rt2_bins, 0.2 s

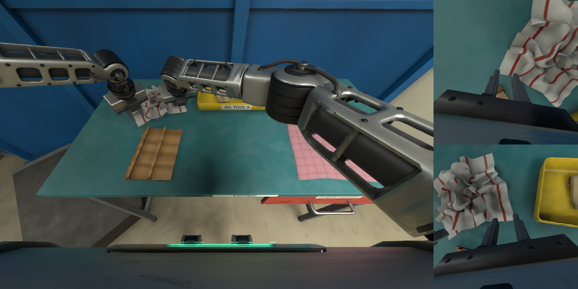R 587 146 922, 51 19 -84, 35 -94 0, 31. L 522 306 910, 18 19 -97, 71 -70 0, 27. Base. Head 0 55. Camera 112 0 1300, 57 0 -82, 0 -100 0

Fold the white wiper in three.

0 133 131 113 128 128 128 183 130 130 116 128 128 128 193 128 128 128 128 128
